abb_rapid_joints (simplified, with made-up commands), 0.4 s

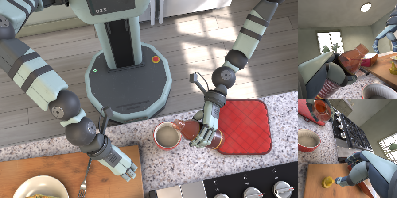R joints 128 15 44 80 24 -22 -49, 611 -50 1055, -1 0 -100, 77 64 -1, 52, tips 12 6 105, 17 71 105, 3 72 105, -11 72 103. L joints 107 62 43 113 -27 12 -53, 568 156 1034, 39 -74 -55, -84 -4 -54, 40, tips 12 -17 103, 17 -74 105, 3 -65 105, -10 -68 102. Torso joints 742. Camera 736 15 1923, -32 5 -95, 19 98 -2
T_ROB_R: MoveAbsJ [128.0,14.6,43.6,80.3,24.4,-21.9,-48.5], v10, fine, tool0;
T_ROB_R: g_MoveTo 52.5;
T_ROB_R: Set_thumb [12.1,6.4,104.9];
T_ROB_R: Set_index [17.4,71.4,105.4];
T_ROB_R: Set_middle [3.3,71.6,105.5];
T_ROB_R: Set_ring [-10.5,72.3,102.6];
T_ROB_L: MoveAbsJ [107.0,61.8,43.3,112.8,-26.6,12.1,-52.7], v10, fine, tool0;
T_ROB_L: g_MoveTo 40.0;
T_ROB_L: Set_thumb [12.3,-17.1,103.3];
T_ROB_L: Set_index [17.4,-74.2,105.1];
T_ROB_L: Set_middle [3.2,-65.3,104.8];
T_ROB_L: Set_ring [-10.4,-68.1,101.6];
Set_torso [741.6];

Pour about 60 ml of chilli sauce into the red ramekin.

T_ROB_R: MoveAbsJ [128.5,12.7,44.4,78.4,25.1,-23.4,-47.4], v50, fine, tool0;
T_ROB_R: g_MoveTo 53.1;
T_ROB_R: Set_thumb [12.2,6.1,104.1];
T_ROB_R: Set_index [17.3,70.9,105.0];
T_ROB_R: Set_middle [3.3,71.0,105.1];
T_ROB_R: Set_ring [-10.5,72.5,102.6];
T_ROB_L: MoveAbsJ [107.3,61.8,43.3,113.0,-26.3,12.2,-52.9], v10, fine, tool0;
T_ROB_L: g_MoveTo 25.3;
T_ROB_L: Set_thumb [14.8,-48.1,93.4];
T_ROB_L: Set_index [17.5,-61.6,105.9];
T_ROB_L: Set_middle [3.9,-54.0,101.1];
T_ROB_L: Set_ring [-9.9,-64.7,101.5];
